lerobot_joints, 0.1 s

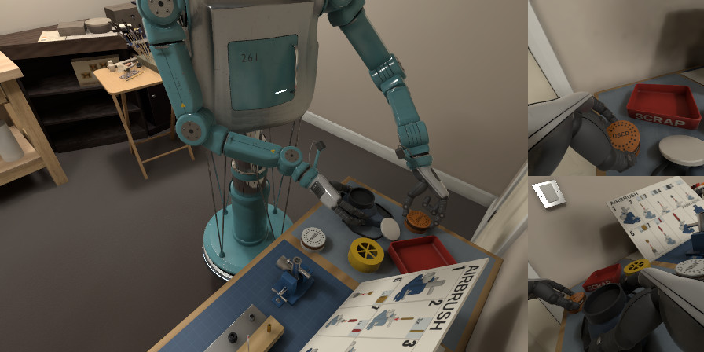R joints 19 -2 -59 70 -57 -28 150, 453 148 33, 33 85 -41, 93 -36 1, 84, tips 16 -1 125, 22 95 126, 5 100 126. L joints 24 40 -38 87 18 -41 80, 552 277 28, 26 -43 -86, -86 -51 0, 34, tips 15 -13 125, 16 -80 126, 6 -44 63. Torso joints 385. Base. Camera 900 -332 656, -69 30 -66, 38 92 2
{"right_j1.pos": 18.6, "right_j2.pos": -1.8, "right_j3.pos": -59.3, "right_j4.pos": 70.4, "right_j5.pos": -56.9, "right_j6.pos": -27.8, "right_j7.pos": 150.2, "right_grip.pos": 87, "right_thumb_x.pos": 16.1, "right_thumb_y.pos": -1.5, "right_thumb_z.pos": 124.6, "right_index_x.pos": 21.7, "right_index_y.pos": 95.0, "right_index_z.pos": 126.0, "right_middle_x.pos": 4.9, "right_middle_y.pos": 99.8, "right_middle_z.pos": 125.5, "left_j1.pos": 24.4, "left_j2.pos": 40.0, "left_j3.pos": -37.7, "left_j4.pos": 87.2, "left_j5.pos": 18.4, "left_j6.pos": -41.4, "left_j7.pos": 80.2, "left_grip.pos": 36, "left_thumb_x.pos": 15.3, "left_thumb_y.pos": -13.0, "left_thumb_z.pos": 124.6, "left_index_x.pos": 15.8, "left_index_y.pos": -80.1, "left_index_z.pos": 125.6, "left_middle_x.pos": 6.3, "left_middle_y.pos": -44.4, "left_middle_z.pos": 63.4, "t1.pos": 384.6, "forward.pos": 0.0, "left.pos": 0.0, "turn_left.pos": 0.0}

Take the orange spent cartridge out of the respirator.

{"right_j1.pos": 18.6, "right_j2.pos": -1.8, "right_j3.pos": -59.3, "right_j4.pos": 70.3, "right_j5.pos": -56.9, "right_j6.pos": -27.8, "right_j7.pos": 150.2, "right_grip.pos": 72, "right_thumb_x.pos": 15.7, "right_thumb_y.pos": 29.4, "right_thumb_z.pos": 123.6, "right_index_x.pos": 20.2, "right_index_y.pos": 75.2, "right_index_z.pos": 127.1, "right_middle_x.pos": 5.8, "right_middle_y.pos": 85.4, "right_middle_z.pos": 125.6, "left_j1.pos": 24.3, "left_j2.pos": 40.0, "left_j3.pos": -37.7, "left_j4.pos": 87.3, "left_j5.pos": 18.2, "left_j6.pos": -41.6, "left_j7.pos": 80.3, "left_grip.pos": 20, "left_thumb_x.pos": 16.3, "left_thumb_y.pos": -22.0, "left_thumb_z.pos": 123.6, "left_index_x.pos": 15.8, "left_index_y.pos": -72.1, "left_index_z.pos": 124.6, "left_middle_x.pos": 6.3, "left_middle_y.pos": -43.9, "left_middle_z.pos": 63.6, "t1.pos": 384.5, "forward.pos": 0.0, "left.pos": 0.0, "turn_left.pos": 0.0}
